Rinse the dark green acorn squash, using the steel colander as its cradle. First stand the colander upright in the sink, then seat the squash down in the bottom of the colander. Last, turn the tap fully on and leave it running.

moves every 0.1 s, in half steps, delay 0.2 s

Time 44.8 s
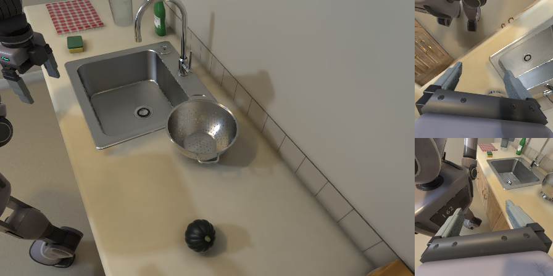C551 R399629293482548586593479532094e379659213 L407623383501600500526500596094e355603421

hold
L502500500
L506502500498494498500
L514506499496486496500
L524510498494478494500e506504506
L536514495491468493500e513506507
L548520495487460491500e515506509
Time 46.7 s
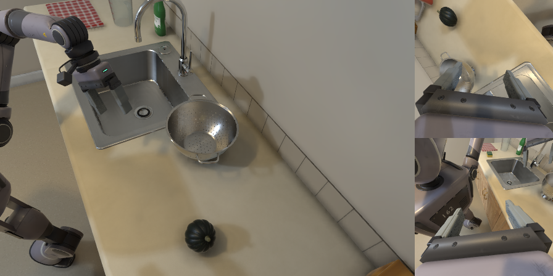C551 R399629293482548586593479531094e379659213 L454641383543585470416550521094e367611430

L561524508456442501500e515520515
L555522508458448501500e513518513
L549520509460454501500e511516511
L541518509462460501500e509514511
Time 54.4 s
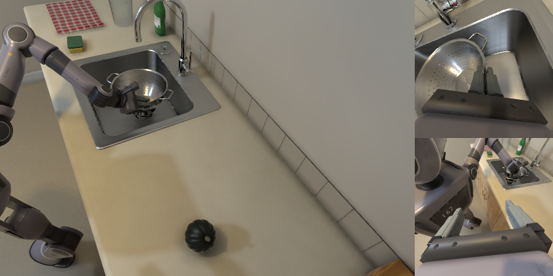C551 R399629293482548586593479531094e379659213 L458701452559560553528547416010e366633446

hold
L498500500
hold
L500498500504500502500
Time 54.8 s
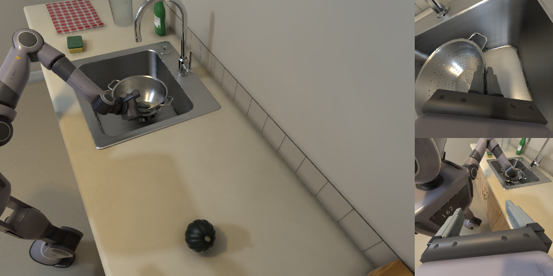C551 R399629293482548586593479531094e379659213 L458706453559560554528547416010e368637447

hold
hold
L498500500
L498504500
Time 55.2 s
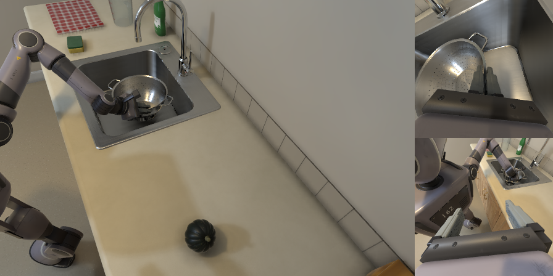C551 R399629293482548586593479531094e379659213 L458706453559560554528548417010e368637447

L500508500
L500510500
L498510500
L498510500
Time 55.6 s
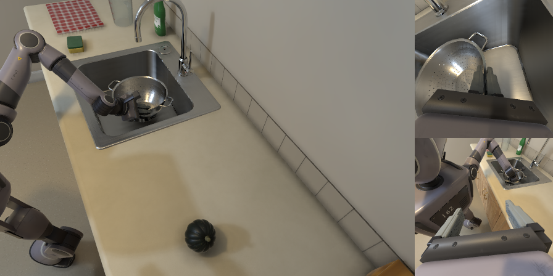C551 R399629293482548586593479532094e379659213 L458708453559560554528548417010e369638448

L498510500502500502500
L500498500502500500500
L500494500500500500500
hold
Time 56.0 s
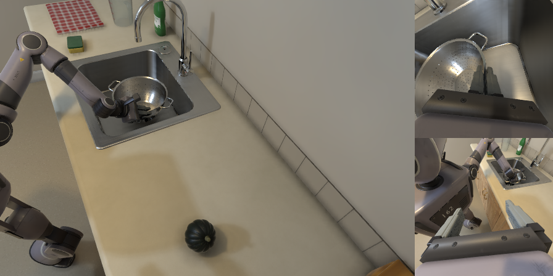C551 R399629293482548586593479532094e379659213 L458709453559560555528549417010e369639448

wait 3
L500500500500500500530
hold
hold
L500500500500500502500
hold
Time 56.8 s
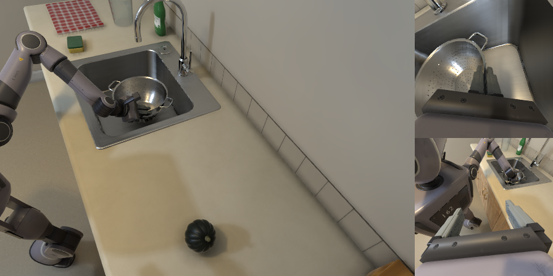C551 R399629293482548586593479531094e379659213 L458709453559560554528548417010e369639448

hold
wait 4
L498502500
hold
hold
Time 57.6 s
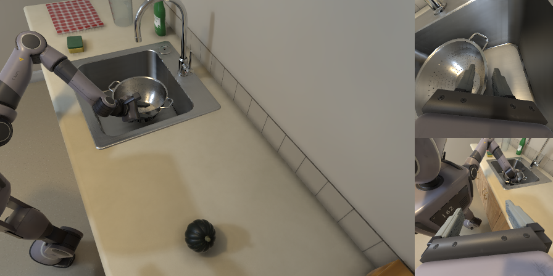C551 R399629293482548586593479531094e379659213 L458709453558561554527548417040e369639448

hold
Le494514506
Le489530513
Le487538515
L502500498e487538515
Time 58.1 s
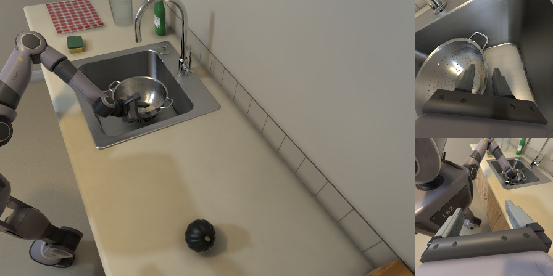C551 R399629293482548586593479531094e379659213 L458709453558561554527548417040e368641449

Le489536513
Le491534511
Le491532509
Le492530507
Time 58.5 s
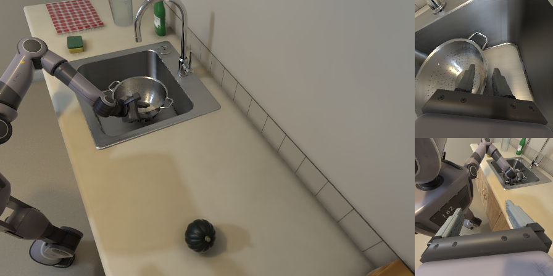C551 R399629293482548586593479532094e379659213 L458709453558561554527548417040e366649452

Le492530507
L502498500e496524504
Le494522504
Le494524504
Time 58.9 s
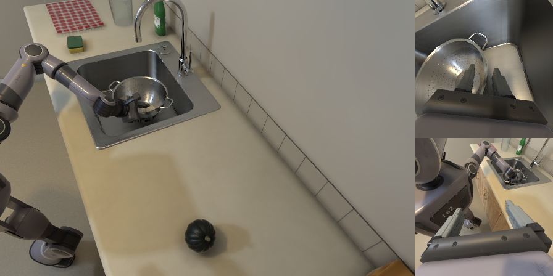C551 R399629293482548586593479531094e379659213 L458709453558561554528548417040e364655453

L500500498e494526504
Le496520502
L500500500e492520505
Le496520502
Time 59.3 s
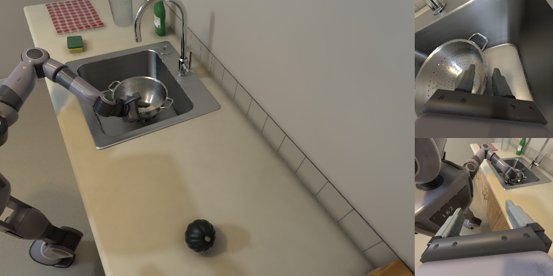C551 R399629293482548586593479532094e379659213 L458709453558561554528548417040e363660454

L502496500500500498500e498520502
Le496516502
hold
hold
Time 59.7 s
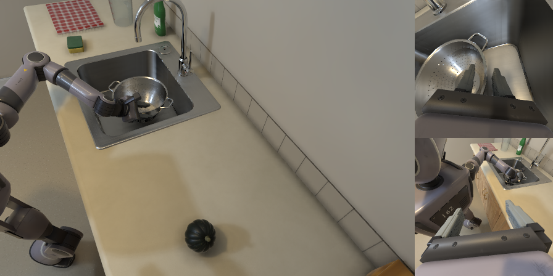C551 R399629293482548586593479532094e379659213 L458709453558561554528548417040e362664454

hold
L496470496500500500540
L491438491500500500540
L487410483500502500540
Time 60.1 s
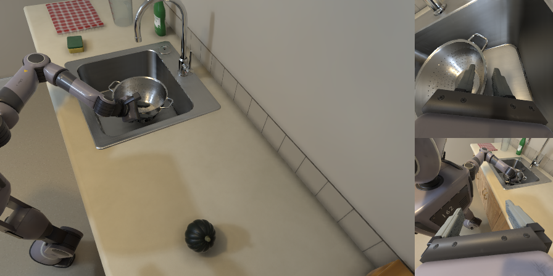C551 R399629293482548586593479532094e379659213 L458707453558561554528548417040e362664454

L490400473500502500540
L499402454498506498540
L509416431494510498521
L522438410490514499500
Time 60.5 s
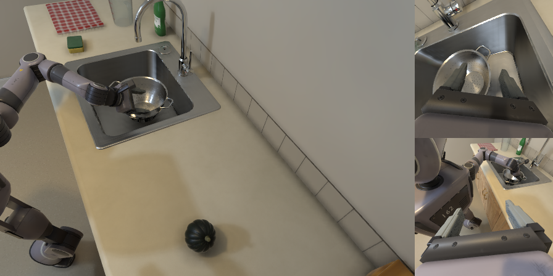C551 R399629293482548586593479532094e379659213 L456688447560561552526547416080e362664454

L533458397490516497500
L538476391488518497500
L540486389488518495500
L542490387488518495500
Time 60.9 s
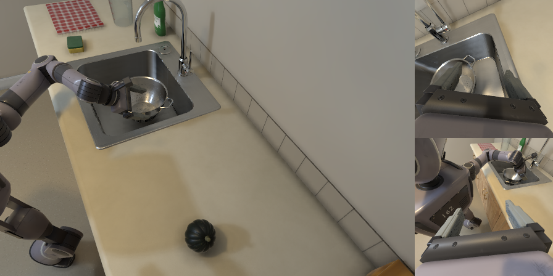C551 R399629293482548586593479532094e379659213 L462678426566563540517539410094e376664451

L542490387488518495500
L540490387486518497500e571494461
L540490387486520497500e565488459
L540490387488520495500e565488453
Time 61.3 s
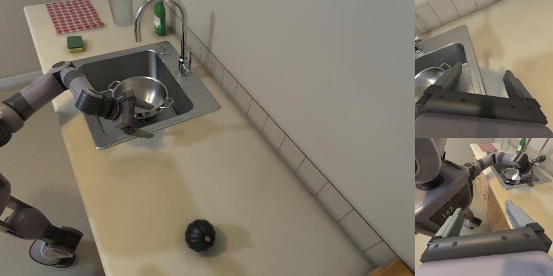C551 R399629293482548586593479532094e379659213 L471676403572564525506530405094e392663444

L540490387488520495500e565498449
L540490387488520495500e562496443
L540490387486518495500
L540488385486518495500
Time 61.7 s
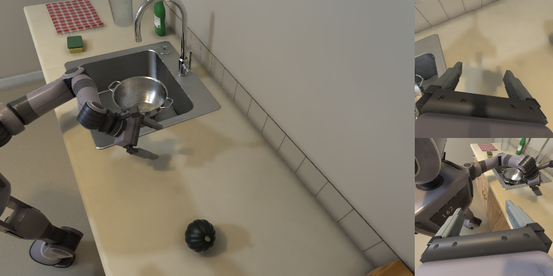C551 R399629293482548586593479532094e379659213 L480674379577564509494521403094e406662434

L538488385486520497500
L538488387488520497500
L538488387488520495500
L538488387488520495500
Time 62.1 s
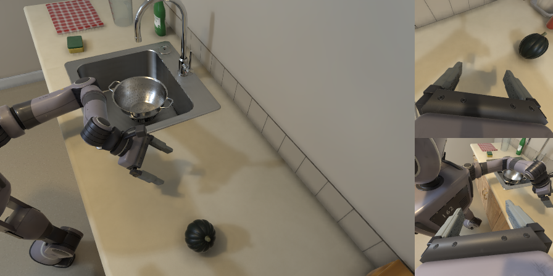C551 R399629293482548586593479531094e379659213 L488671355578562492481512403094e417661420

L538488389488518495500
L536488393488518495500
L533490401488516495500
L526492422490514497500
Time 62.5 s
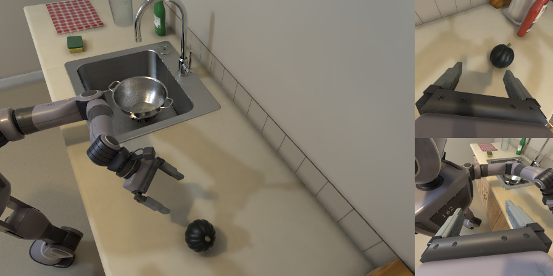C551 R399629293482548586593479531094e379659213 L496669332578558477469504405094e424662405

L518494445492510497500
L510496471
hold
hold
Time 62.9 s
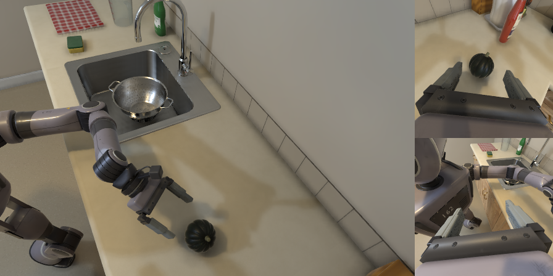C551 R399629293482548586593479532094e379659213 L500668319577555468462500408094e427662396

hold
hold
hold
L502500502
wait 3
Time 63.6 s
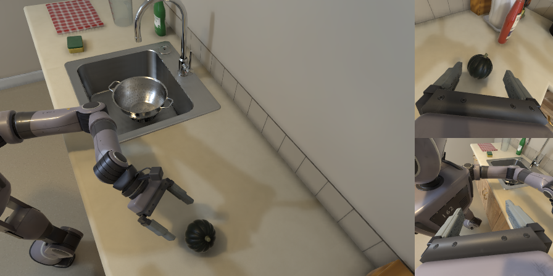C551 R399629293482548586593479531094e379659213 L501668319577555468462500408094e427662396

L514516499
L530534496
L540546493
L537546489
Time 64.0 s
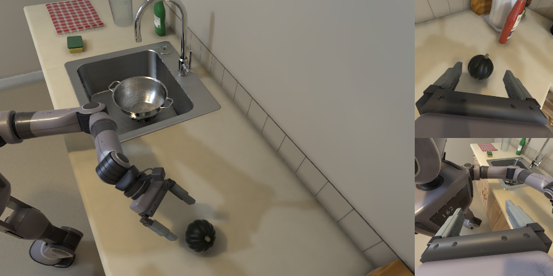C551 R399629293482548586593479531094e379659213 L504671319577555468462500407094e427664395

L535542487
L533542488
L531540488e504508476
L529538488
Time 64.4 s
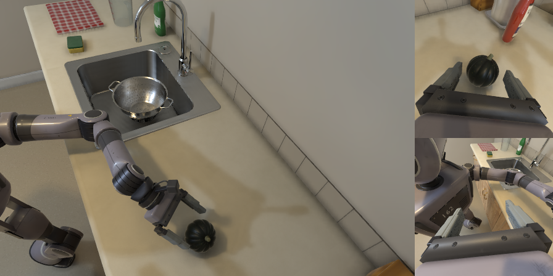C551 R399629293482548586593479531094e379659213 L511680317577555468462500407094e428667390

L527534488
L523530490
L514516493
L504504498
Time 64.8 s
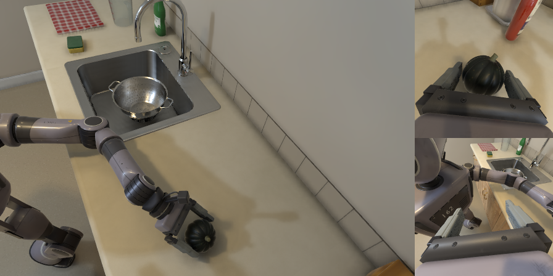C551 R399629293482548586593479531094e379659213 L517688315577555468462500407094e428669385

L500500500
hold
L500500500500500500460
L500500500500502500460
L500500500500502500460
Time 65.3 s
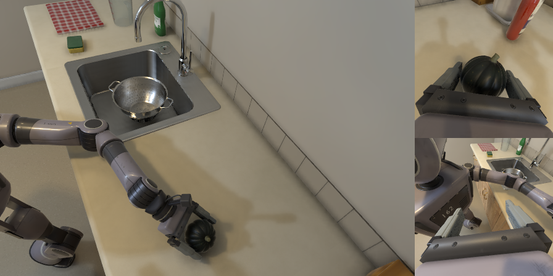C551 R399629293482548586593479531094e379659213 L518689314577555468462500407094e428670385

L500500502500500500500
hold
L500500500500500500490
L500496500500500500490
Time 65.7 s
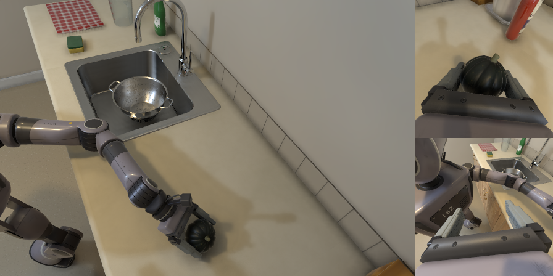C551 R399629293482548586593479531094e379659213 L518689314577555468461500408085e428670385

L498474502500500500490
L496448506
L495432512
L491440517
L495462512
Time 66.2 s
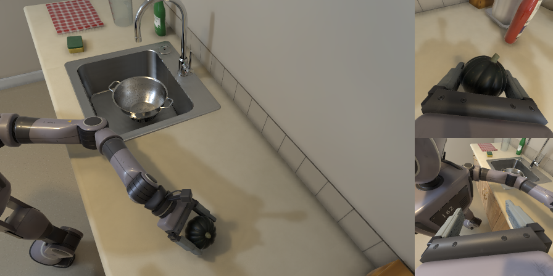C551 R399629293482548586593479531094e379659213 L517681316577555468461500408085e428666386

hold
hold
hold
hold
hold
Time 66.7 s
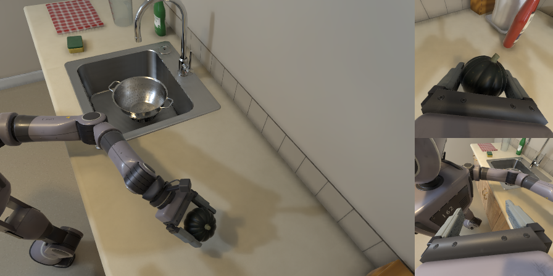C551 R399629293482548586593479531094e379659213 L517676317577555468461500408085e428664387

hold
L498498498
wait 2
L500498500
hold
L493498515500496500500
L479500544500490502500
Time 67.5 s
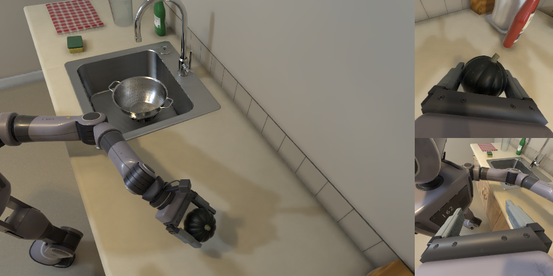C551 R399629293482548586593479531094e379659213 L517676317577555468461500408085e428664387

L467502577500486502500
L459502597498482504500
L454504608498478504500
L452504610500478506500
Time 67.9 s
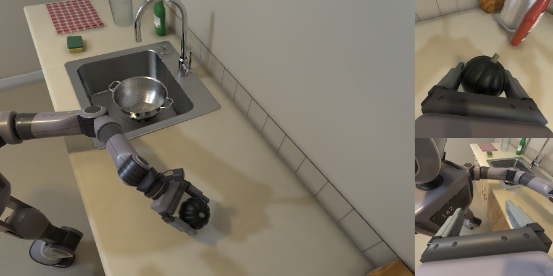C551 R399629293482548586593479531094e379659213 L509676333579556476472499404085e426665399

L452504610500478506500
L450502612498478506500
L450504612498478504500e452496584
L450504612500478504500
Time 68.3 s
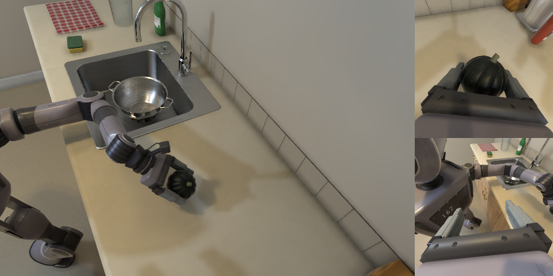C551 R399629293481548586593479532094e379659213 L499677356580559488487497401085e419667417

L450504612500476506500
L450504612500476506500
L450504610498478506500
L450504612498478504500
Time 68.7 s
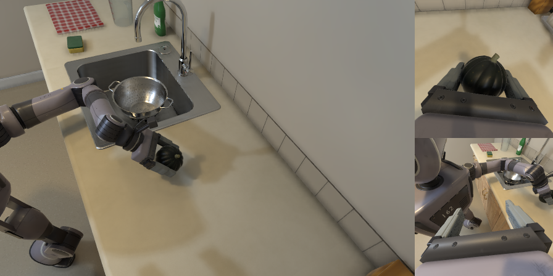C551 R399629293481548586593479532094e379659213 L489678376579561500502497400085e407666432

L450504612500478504500
L450504612500478504500
L448504610500478506500
L448504610498476506500
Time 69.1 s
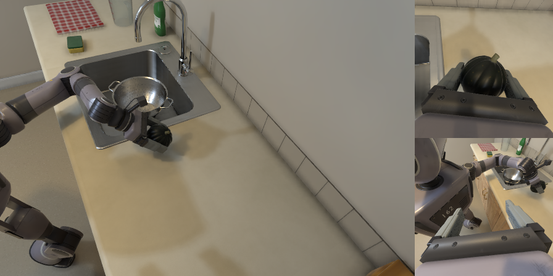C551 R399629293481548586593479532094e379659213 L479679398577563512517497402085e392665444

L448502610498476504500
L450502610500478504500
L448504608500478506500
L450504610500478506500e421498520
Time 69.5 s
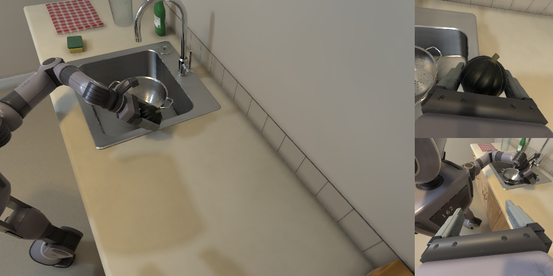C551 R399629293481548586593479532094e379659213 L468680421572566523533497406085e374663452

L448504610498478504500
L450504608498478504500
L449510606500478504500
L455518605500478506500
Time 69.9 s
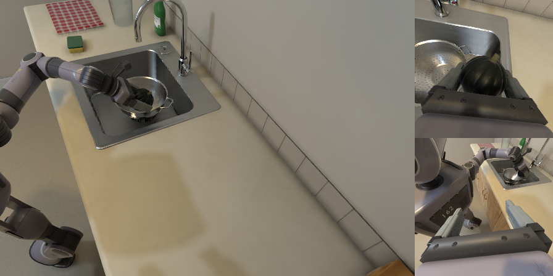C551 R399629293482548586593479532094e379659213 L455681447564568535549498413085e358663455

L463530601498480506500
L471546594496482506500e468504498
L482560582496486506500
L493572569496490506500
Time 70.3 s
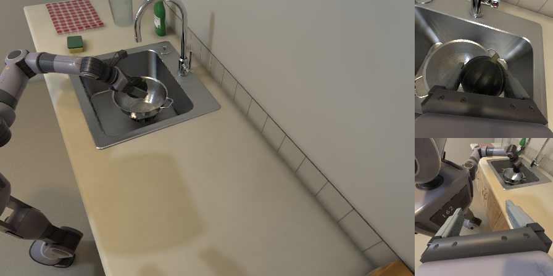C551 R399629293482548586593479531094e379659213 L448688465557571541560499420085e348662454

L504582554498492506500
L513586541496496506500
L520588531496498506500
L522586523496500504500
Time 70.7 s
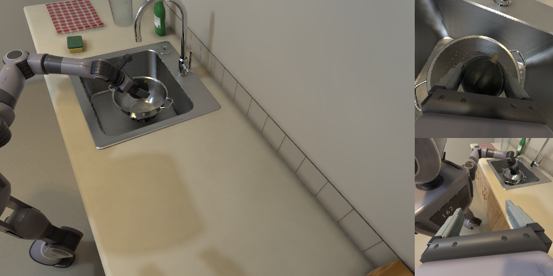C551 R399629293482548586593479531094e379659213 L449707479550575543565500424085e349662454

L521576515496500504500
L519560511
L512538505498500502500
L504518502
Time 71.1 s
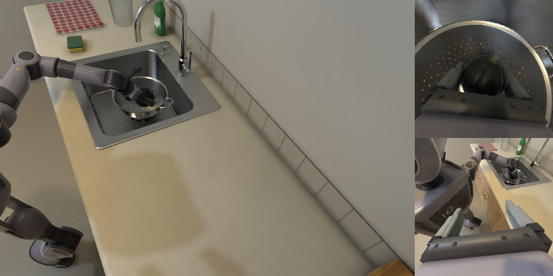C551 R399629293482548586593479531094e379659213 L453722483548577541565500424085e356662455

hold
hold
hold
L500500498
L500504498
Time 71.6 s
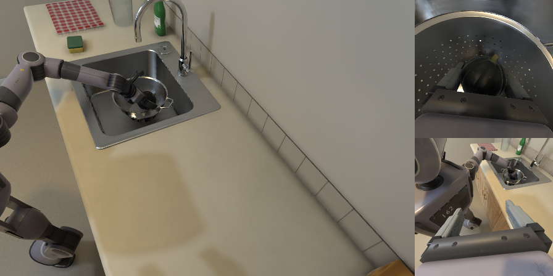C551 R399629293482548586593479531094e379659213 L453723483548578541565500424085e358662455

L500508498
L500510500
L500510500
L500510498
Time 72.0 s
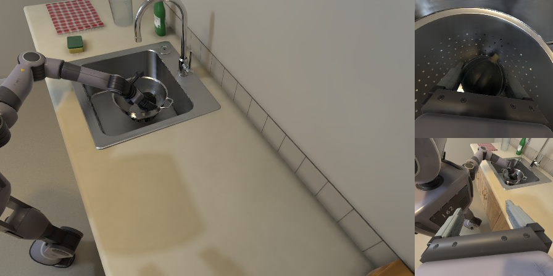C551 R399629293482548586593479531094e379659213 L453725483548578541565500424085e358663455

L500498500
hold
L500498500
hold
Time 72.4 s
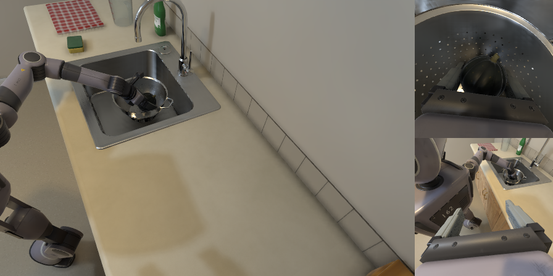C551 R399629293482548586593479532094e379659213 L453725483548578541565500424085e358663455

hold
hold
L500498500500500500510
L500500500
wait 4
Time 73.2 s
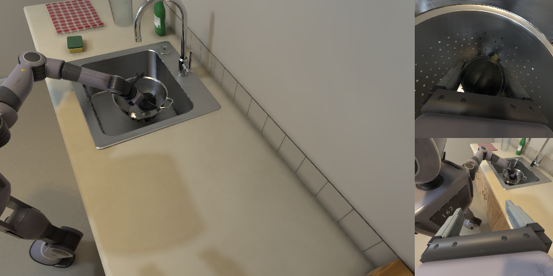C551 R399629293482548586593479531094e379659213 L453725483548578541565500424094e358662455

hold
hold
hold
hold
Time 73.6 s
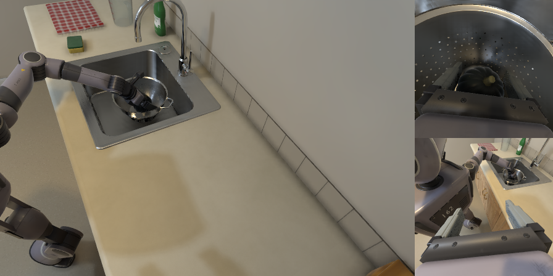C551 R399629293482548586593479532094e379659213 L453725483548578541565500424094e358663455

hold
hold
hold
L487474489
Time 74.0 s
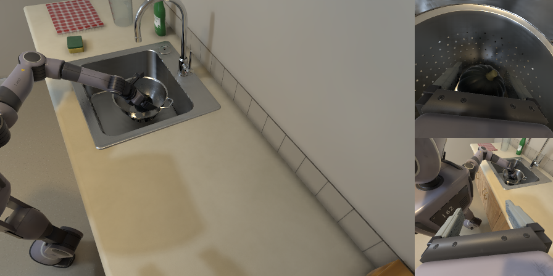C551 R399629293482548586593479531094e379659213 L453725483548578541565500424094e358663455

L476448480
L468424470
L469412462502500498500
L483402457504500496500
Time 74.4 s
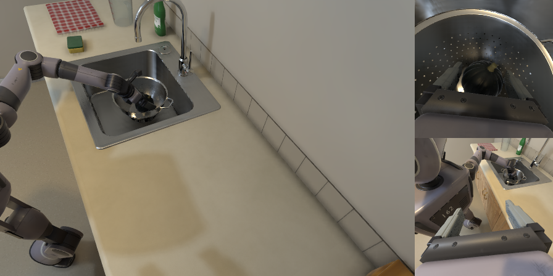C551 R399629293482548586593479532094e379659213 L449716479548578541565500424094e352661455

L499400454504500496500
L521404452506500494500e520510503
L539408453507500491500
L555408460509500489500
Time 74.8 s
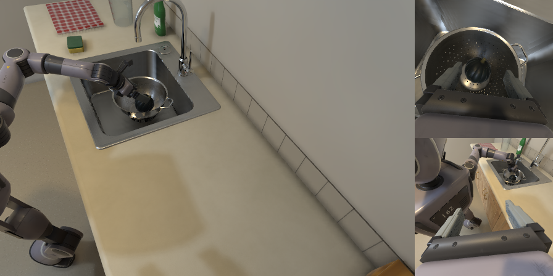C551 R399629293481548586593479532094e379659213 L448698471550575543565500424094e350661454

L564412469511500489500
L573414485515500487500
L578416502517502487500
L580422524519504487500
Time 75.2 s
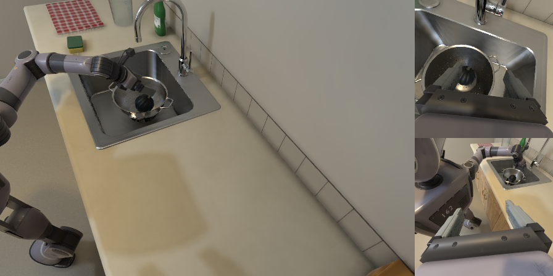C551 R399629293482548586593479531094e378659213 L459679463555568548565501424094e364662454

L581428538521504486500e569512481
L576436547521506486500
L570442547521506486500
L555454540517504489500
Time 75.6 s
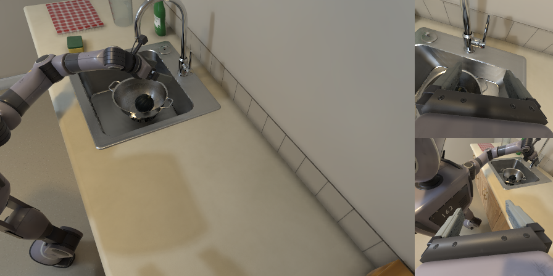C551 R399629293482548586593479531094e379659213 L478662470563555555563506422094e379663450

L538468529514502493500
L521482517508502495500
hold
hold
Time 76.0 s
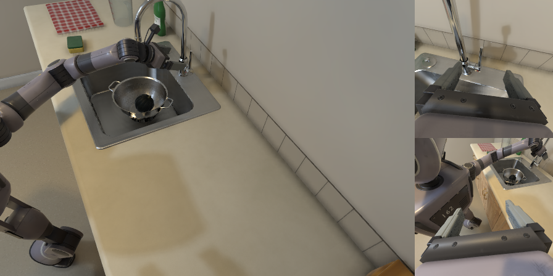C551 R399629293482548586593479531094e379659213 L486656476567547558561510422094e386663447

hold
L513508513500500500460
L526514528500500500460
L535520536500498500460
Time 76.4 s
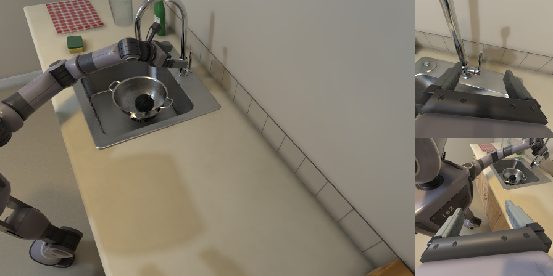C551 R399629293482548586593479531094e379659213 L487655477567545558561510422094e387663447

L535520536500498500460
L537520535500500500476
L537518537
L537518537
